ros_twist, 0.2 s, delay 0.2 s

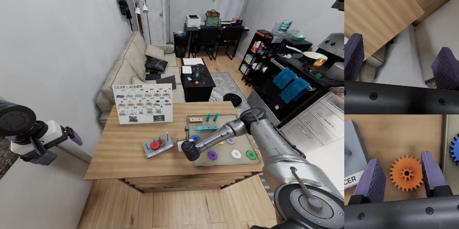R 445 -328 61, 63 -32 -71, -45 -89 0, 50. L 585 137 376, 0 0 -100, 0 100 0, 94. Base. Head -40 50. Camera 219 -49 751, 49 -41 -77, -64 -77 0

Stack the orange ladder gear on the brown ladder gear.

right_twist: {linear: {x: 0.002, y: -0.007, z: -0.060}, angular: {x: 0.00, y: 0.00, z: 0.00}}
right_gripper: {position: 0.031}
left_twist: {linear: {x: 0.000, y: 0.000, z: 0.000}, angular: {x: 0.00, y: 0.00, z: 0.00}}
left_gripper: {position: 0.094}
cmd_vel: {linear: {x: 0.000, y: 0.000}, angular: {z: 0.00}}
head: {pan: 0.00, tilt: 0.00}
